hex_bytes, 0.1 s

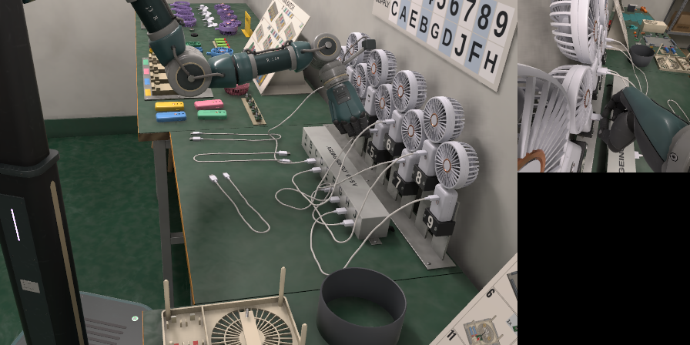R 281 535 1108, 51 86 11, 2 11 -99, 0, tips 16 40 106, 19 53 108, 7 45 64, -10 42 57, -22 41 52. Base. Camera 1470, 2 51 86, 100 -4 0

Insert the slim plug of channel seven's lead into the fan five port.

7FE7F87FB800800800ECC8017A682580084580B80A8068148018077EB800800800800800800
